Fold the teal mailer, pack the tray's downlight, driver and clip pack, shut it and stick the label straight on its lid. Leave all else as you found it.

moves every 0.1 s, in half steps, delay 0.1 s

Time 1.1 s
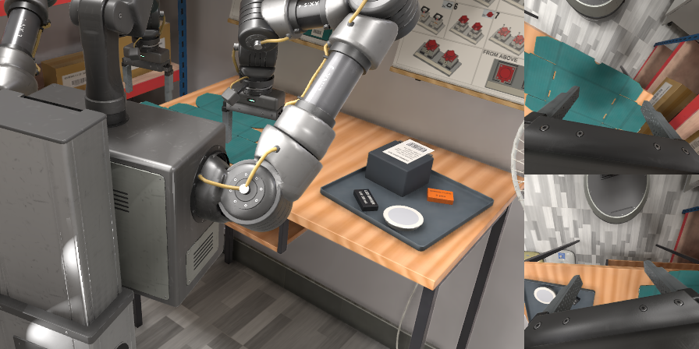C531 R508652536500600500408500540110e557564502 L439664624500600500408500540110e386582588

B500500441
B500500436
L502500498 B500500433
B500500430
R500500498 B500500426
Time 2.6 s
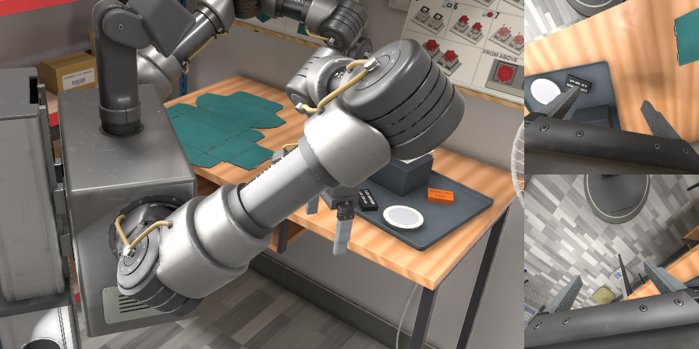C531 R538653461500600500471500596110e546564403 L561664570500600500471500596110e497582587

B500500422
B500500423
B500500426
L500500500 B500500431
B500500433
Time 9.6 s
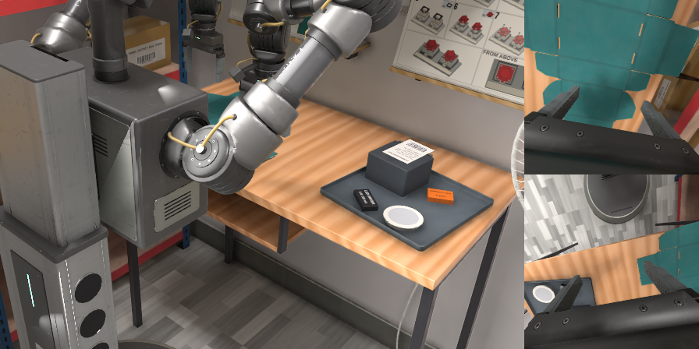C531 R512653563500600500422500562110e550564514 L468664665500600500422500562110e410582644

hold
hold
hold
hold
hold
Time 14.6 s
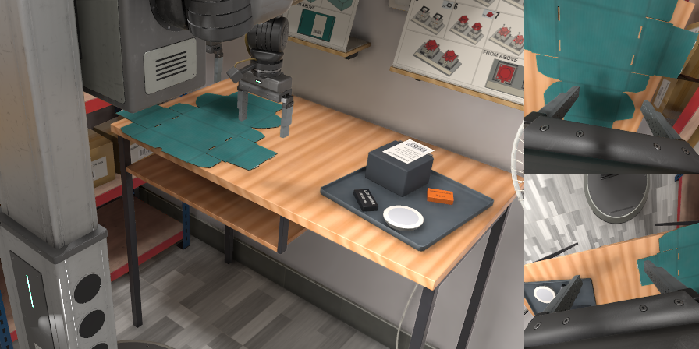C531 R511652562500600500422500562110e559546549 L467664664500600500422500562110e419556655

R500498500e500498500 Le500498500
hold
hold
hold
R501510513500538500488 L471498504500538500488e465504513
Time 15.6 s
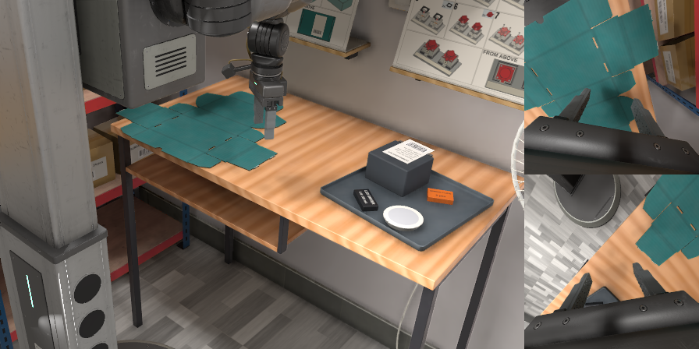C531 R512658569500600500479500598073e558551551 L451664667500600500478500598073e404558659

R507530536500598500500 L414498511500598500500e411508504
R504530538500598500487 L414500511500598500487e410510502
R504528540502598498500 L416500511500598500500e415510497
R502530537500598498488 L414504509500598502488
R502528537500598500500 L418508509500600500500e424510490
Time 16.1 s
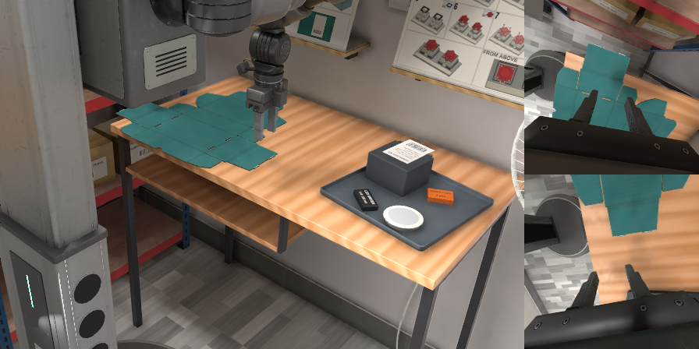C531 R513666579500600500560500580042e556561553 L429664669500600500560500580041e382559660

R505526534502598500488 L427514509500600500488e431516488
R506526532502598498500 L433524508500598500500e443518488
R504524531500598498487 L441530508500598500488e453524488
R502520529500596500500 L450536506500598500500
R501520525500596500488 L456538505502598500487
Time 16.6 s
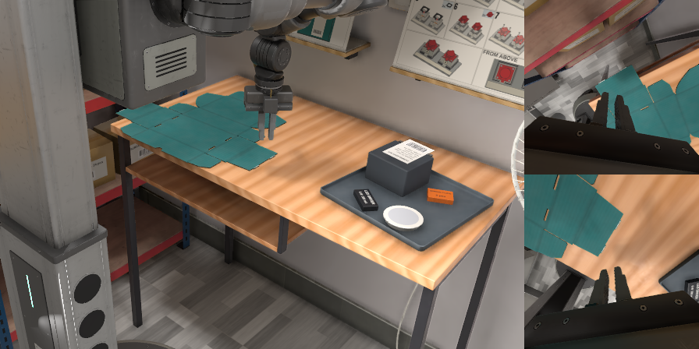C531 R514673587500600500600500507012e554571554 L412669671500600499600500508012e365563657

R502516519500592500500 L467530503502592500500e481518494
R503512515502580500500 L475522503500580500500e485516495
R502506509502556500500 L485514501500558500500
R501502506500532500500 L492506500500534500500
R500502502500514500500 L496504499500514500500
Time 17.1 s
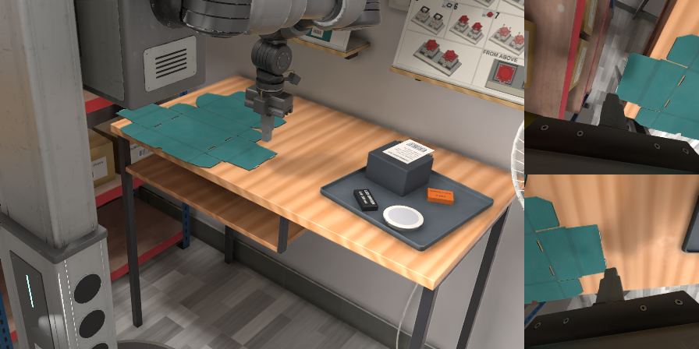C531 R514676592499600500583501444000e553578554 L405676672500600500583500444000e361567655

hold
hold
hold
R510530512 L512528513
R519560524 L521558525
R519580526 L523578525500502500500
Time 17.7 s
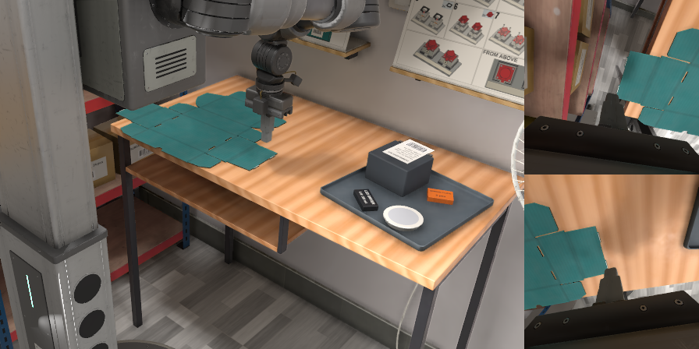C531 R515678593500600500581501441000e552580554 L405678673500600500581500441000e362568656

R516578522 L519578518
R506566511 L511566508
R497544504500500498500 L506546499
R489524506 L508524491
R483510511 L515510489
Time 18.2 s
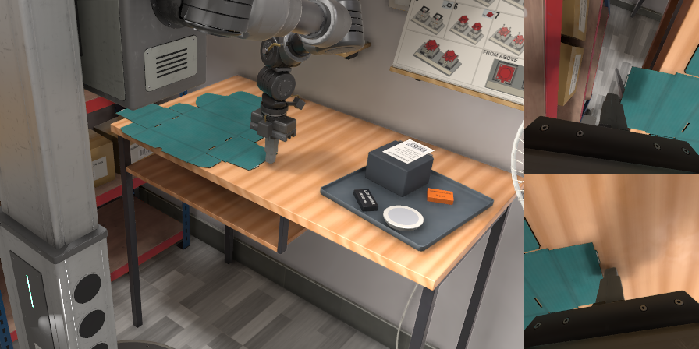C531 R518695597500600500581500441000e545591555 L409695677500600499581500441000e373580657

R488504510 L512502490
R493500505 L507498495
R495496503 L505492497
R498490502 L507488497
R504488493 L517488489
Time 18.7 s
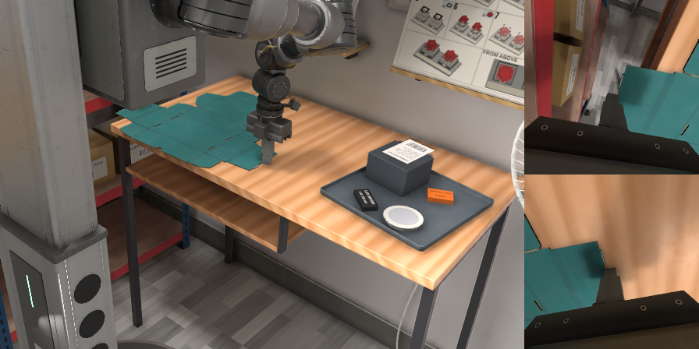C531 R516696598501600499581499441000e543592557 L411696675499600500581500441000e374580657

R514490481 L527492477
R529494467502502502500 L544494464
R542496456e551488462 L556496455498502498500
R555498440502502502500e562486448 L573496444498504498500
R566498430502502502500e568486437 L583498434
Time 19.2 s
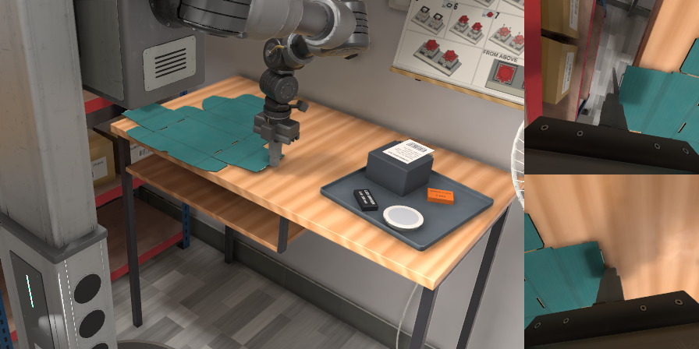C531 R522694592501600499580499440000e550590551 L417694670499600500580501441000e377580657

R571498423502504502500 L588498429500504500500
R569498424 L587498428
R561496431 L579496437498504498500e566508497
R550496445500502502500 L566496446
R537496461 L551498460
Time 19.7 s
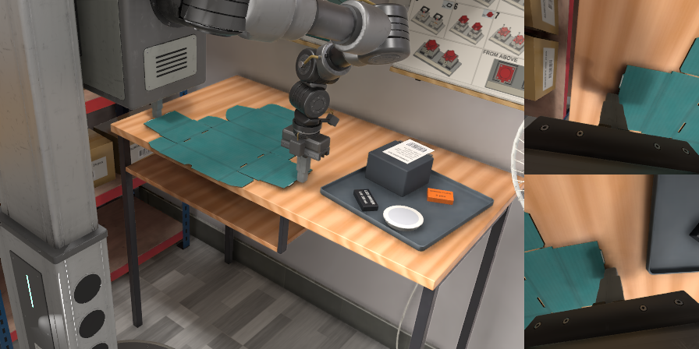C531 R539694574501600500579499438000e566587534 L437694654499600500579501438000e392583657

R524496472 L537498469
R511490488 L523492480
R500482498 L515482489
R491474506 L512472492
R485466511 L515466489
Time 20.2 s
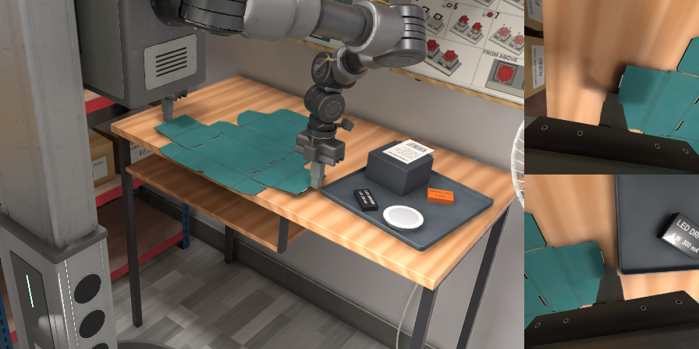C531 R545693567501600499578499438000e571585528 L444692648499600500578501438000e399583657

R480464516 L519466486
R477466520 L524468485
R480476516 L521476486
R485486511 L514486491
R508500493 L492500509
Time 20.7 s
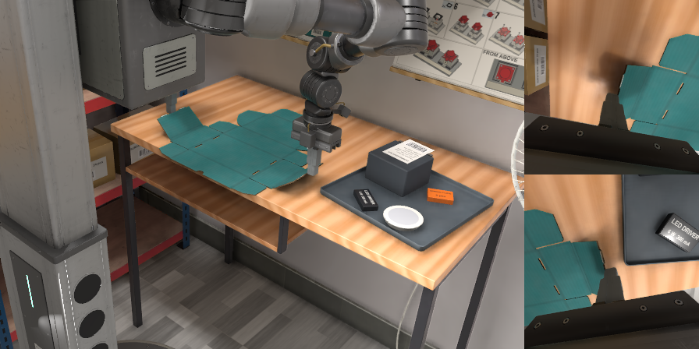C531 R542685569501600499578499438000e571581530 L447685646499600500578501438000e400579657

R527512477 L472514525
R537536471 L463536531
R530554476502500500500 L469554522
R510556490505500505500e499532484 L489554506497500495500
R492538509508502510500 L509538494494502491500
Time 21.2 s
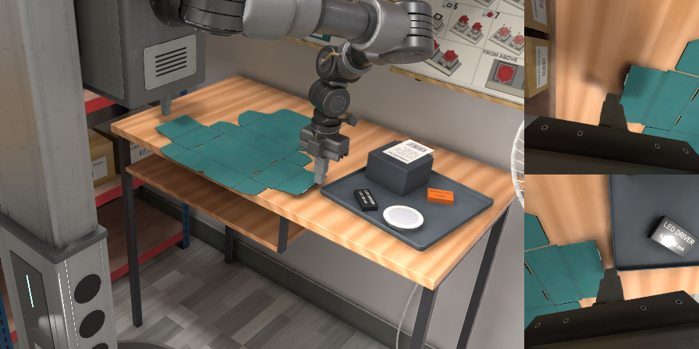C531 R548691565500600500578500438000e573584524 L442691650500600500578500438000e395582657

R480524518511500515500 L521514486489500485500
R470518524514500519500 L526498485485500483500
R463498531514500519500 L525476489487500485500e478484506
R456478536513500515500 L520458490492500490500
R460464533 L519450488
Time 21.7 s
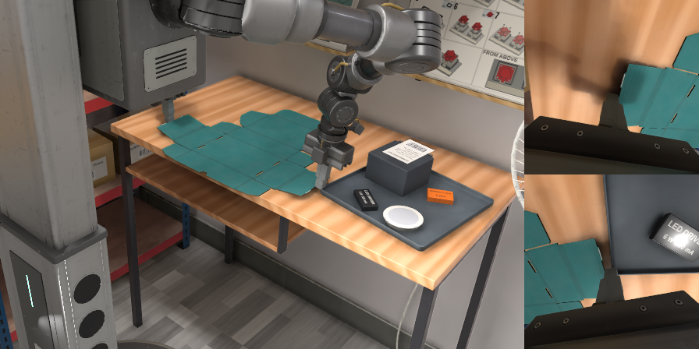C531 R546692567490599508577513438000e575585519 L446693646511599491577486438000e391585657

R466450526504500503500 L525452477498500498500
R464454523502500502500 L538456467
R464466527 L544466464
R460482533496500497500 L546482467503500505500
R458494534491500492500 L544496466506500509500
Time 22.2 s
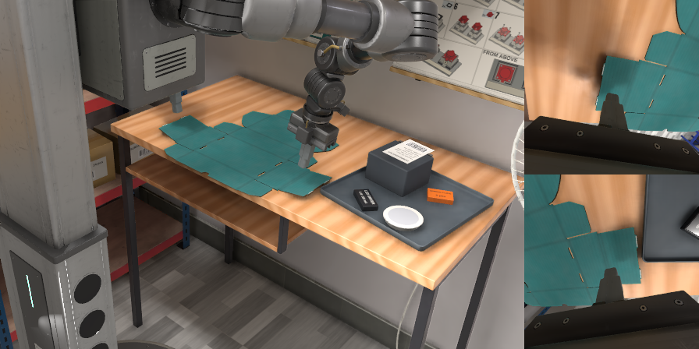C531 R536682574487599511577517438000e574581524 L454682641514599490577483438000e394579658

R458504534490500488500 L539506469510500512500
R460512533489500485500 L535512470511500515500
R468520524489500485500 L530520474511500515500
R474528519490500488500 L527528477510500512500
R483534513493500492500 L517534485507500508500
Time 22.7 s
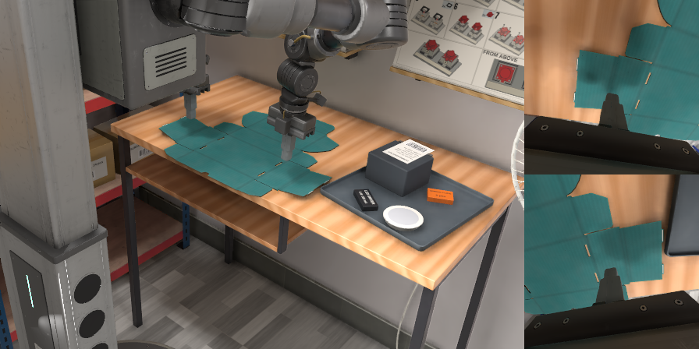C531 R526684583496600503578505437000e563583541 L463684633503600497578496438000e413581654

R488534510e473518523 L510536492
R493532505 L505532495
R495526503 L503524496
R503500496 L498498502
R512468492 L490470508
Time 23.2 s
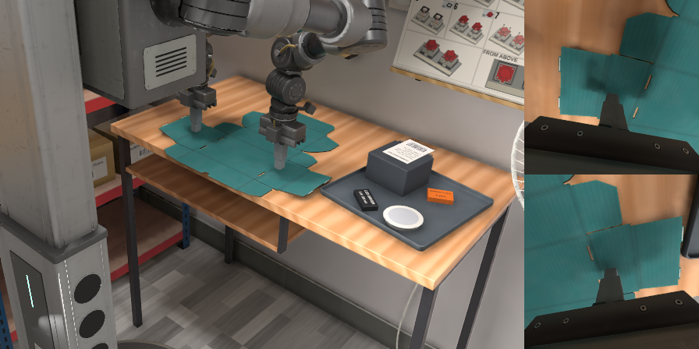C531 R523692585500600499578500437000e556588547 L466692631500600500578500437000e420587651

R524452481 L476454519e473460521
R537454471 L463454529
R552468466 L456468544
R567482471 L459482559
R578494496 L482492576
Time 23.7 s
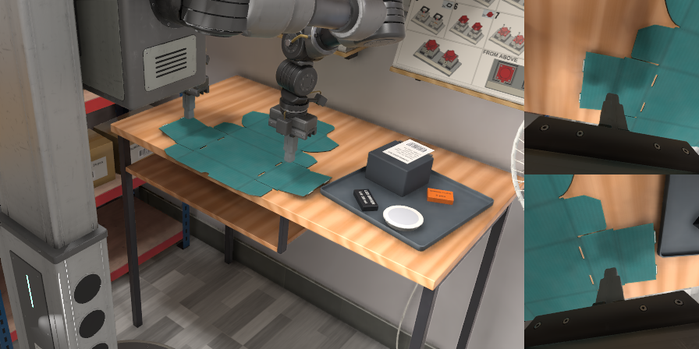C531 R531683580500600500578500437000e564581541 L460683637500600500578500437000e413579655

R584498530 L510498588
R574506565 L547504587
R558512584 L568512574
R527514577 L571514543
R503514562 L560514517
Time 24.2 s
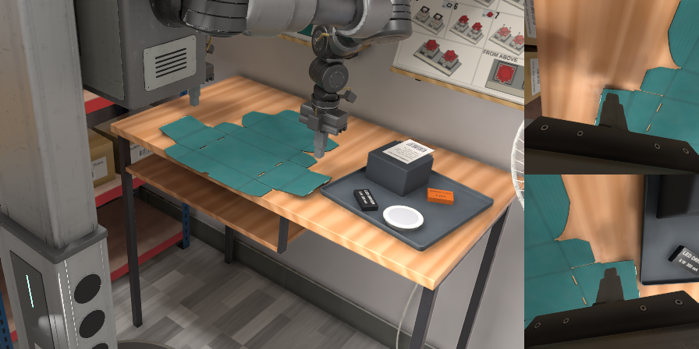C531 R549683589499600500578500437000e564579541 L464683656500600499578500437000e415578655

R492510539 L541510498
R492506521 L521506496
L509502498
R497500504
R500500502
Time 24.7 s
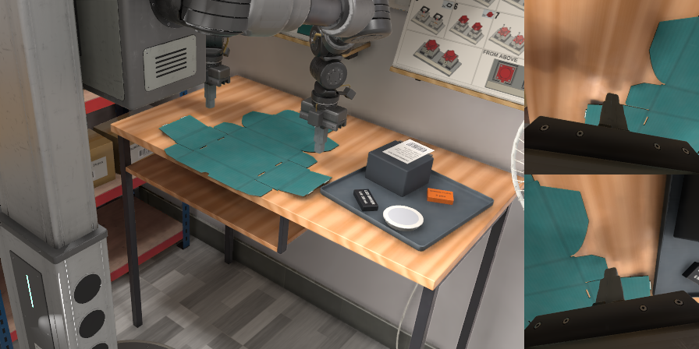C531 R549686598500600500578500437000e557582548 L474685658500600500578500437000e424581651

hold
hold
R508524500 L518522492
R515548499 L534544485
R513556499 L532556484
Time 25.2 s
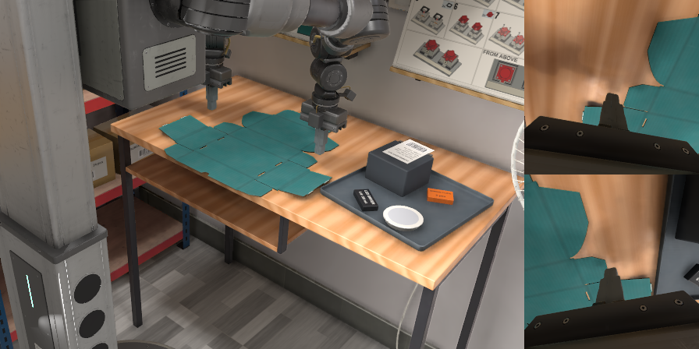C531 R549688598500600500578500437000e557583548 L476688657500600500578500437000e425582650

R506546501 L520548492
R492526507 L512530490
R483510511 L511512488
R485500511 L508500491
R495498503 L505496497
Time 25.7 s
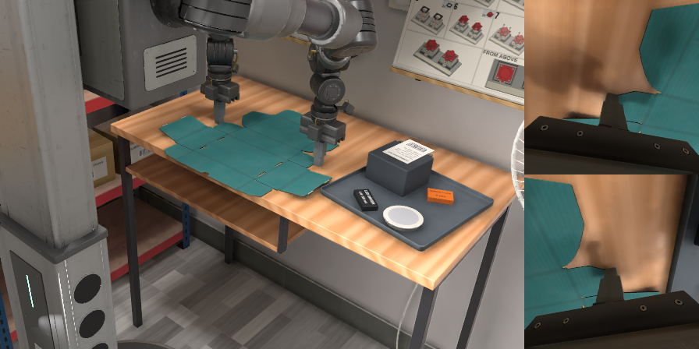C531 R549696599500600500578500437000e552590550 L481696655500600500578500437000e433589644

R495494503 L507494497
R493492505 L505492497
R481492512 L491492504
R467492522 L477492514
R459494530 L469494520
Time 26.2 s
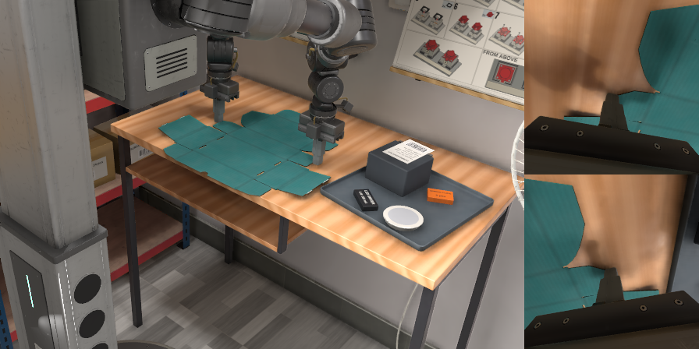C531 R548695600500600499578499437000e551589551 L479695656499600501578501438000e432588645

R459494528 L471496521e476486515
R471492521 L483492513
R485486511 L498484500
R490478508 L508476491
R488472510 L513472488
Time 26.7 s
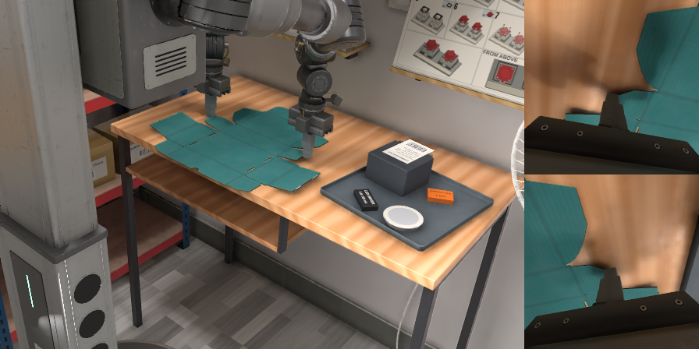C531 R542693605500600499578499437000e546589555 L474693659499600501578501438000e427586648

R483470513 L515470487
R481470514e502474509 L517472487
R481478514 L517478487
R488488510 L512488492
R508500493 L492498507
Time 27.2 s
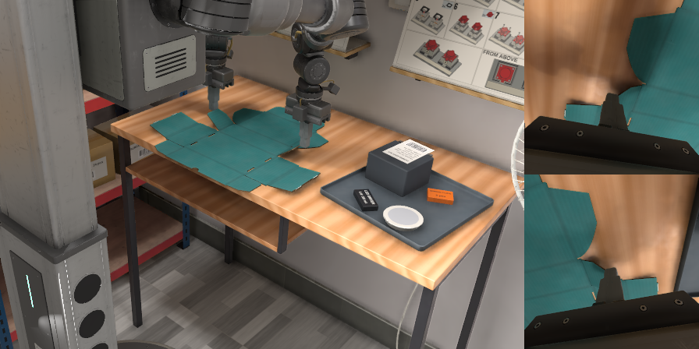C531 R540686607501600499578499437000e547583557 L476686657499600501578501438000e428581649

R525510479 L475508521
R534528472 L466528528
R527544477502500500500 L471544522
R508544491505500505500 L491544506495500493500
R490530508510500512500 L512530492490500488500
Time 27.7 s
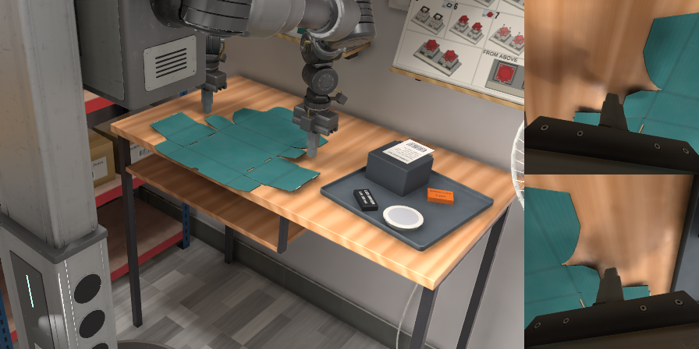C531 R545693602499600500578501437000e551586553 L471692662500600500578500437000e424584650

R480512518516500520500 L522512482484500480500
R476498519521500525500 L523498478481500476500
R478478516523500527500 L520478482479500473500
R478464516523500527500 L520464482477500473500
R473456521519500524500 L527458479479500473500
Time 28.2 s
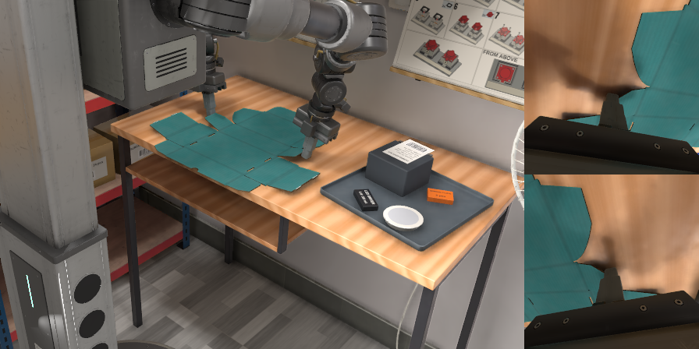C531 R541693606481597515575524439000e557590546 L475692658518597485576476439000e417588652

R468458524518500522500 L532460476482500478500
R463466529513500515500 L537466471487500483500
R460472533508500510500 L541472468492500488500
R460486533505500505500 L540486465
R463502529 L537502469
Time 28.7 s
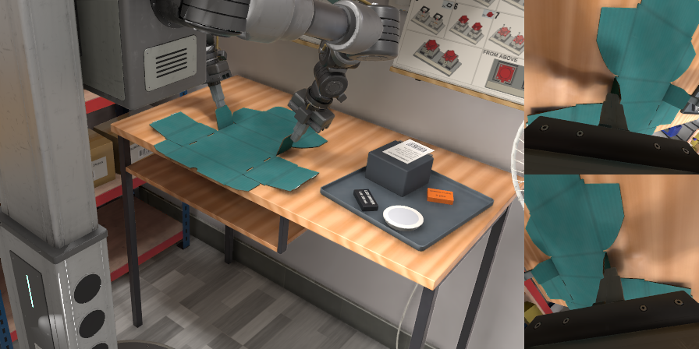C531 R532684613468591526571541443000e561589540 L484684652533591474571458443000e410587654

R464516527 L532514472
R466522528 L532522474
R470530524 L529532478
R473536521 L529536478
R471532522 L530530476
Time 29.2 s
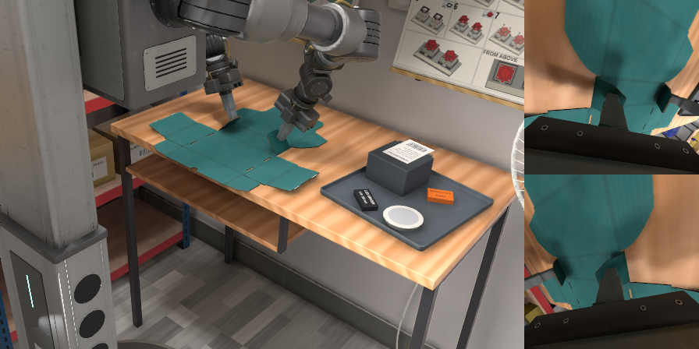C531 R524689619467591527571542443000e554592547 L492689645533591474571458443000e417590651

R466522526 L534520472
R473514521 L525516479
R492510509500500500500 L508510493
R515496489 L485496511
R532482476498500500500 L468482526500500502500
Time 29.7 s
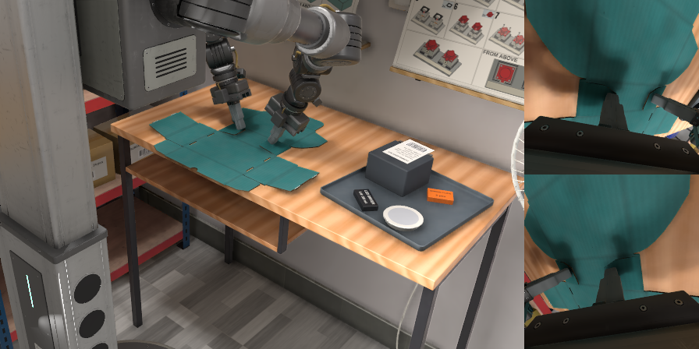C531 R519693623467591526571542443000e546596552 L497693641533591474570458443000e424595646

R543464468492500490500 L458464534508500510500
R544454466484500480500 L458454534516500520500e496440522
R547460461479500473500 L451460537521500527500
R553476452479500473500 L442476543521500527500
R556486438484500480500 L428486540516500522500
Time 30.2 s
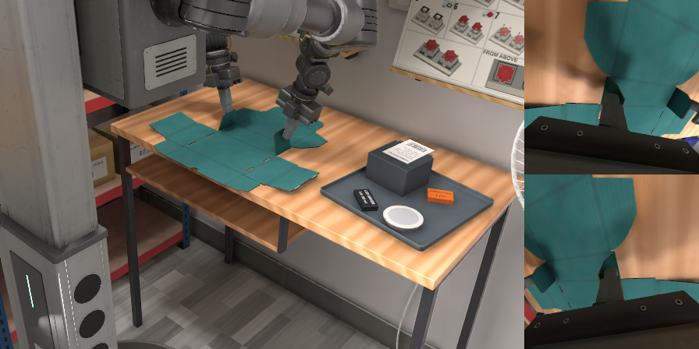C531 R530685615480597516575526439000e553587550 L486685649520597484575474440000e421585651

R553490423488500487500e546470465 L415490535511500515500
R547492410490500490500 L402492527508500510500
R537496403492500490500 L397496515506500509500
R525500399493500492500 L395500503506500509500
R515506399493498492500 L400506491506500509500
